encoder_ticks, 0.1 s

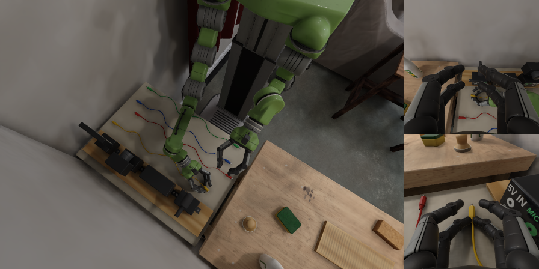R joints -16 35 12 46 77 -79 42, 661 169 27, 19 84 -50, 97 -22 0, 27, tips 18 -21 147, 18 21 147, -18 9 145, -18 -8 144. L joints 0 -11 84 82 39 -116 129, 604 199 348, 87 0 -50, 0 -100 0, 26, tips 18 21 146, 18 -21 147, -18 -21 147, -18 21 147. Torso joints 629. Base. Camera 774 184 1007, -31 -17 -93, -56 83 4
1862,2447,2190,2575,2929,1145,2521,27,18,-21,147,18,21,147,-18,9,145,-18,-8,144,2051,1924,3001,2977,2491,730,3511,26,18,21,146,18,-21,147,-18,-21,147,-18,21,147,629,0,0,2048

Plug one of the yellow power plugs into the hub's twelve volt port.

1864,2442,2197,2582,2929,1137,2530,26,18,-21,147,18,21,146,-18,-8,137,-18,10,134,2051,1923,3001,2977,2491,730,3511,26,18,21,146,18,-21,147,-18,-21,147,-18,21,147,629,0,0,2048
